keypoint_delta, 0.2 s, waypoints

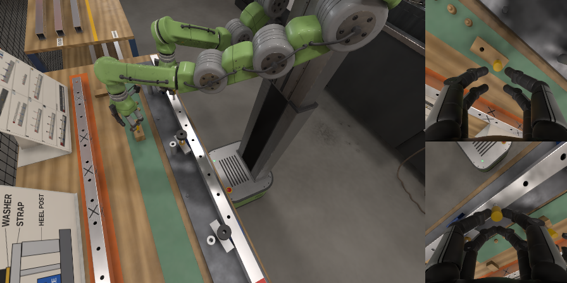R -140 631 696, -3 100 -4, -19 -4 -98, 14, tips 18 -14 146, 18 16 146, -18 6 146, -18 -4 146. L -278 661 517, 0 100 0, 86 0 -51, 27, tips 19 22 147, 18 -21 146, -18 -22 147, -18 22 147. Base. Camera 752, 7 83 56, 100 -8 0

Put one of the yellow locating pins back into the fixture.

R499506500498499486503500513t500513494i500482492m500481490r500520489 L500500500504500498496500502t500500500i500500500m500500499r500500500 B500500500
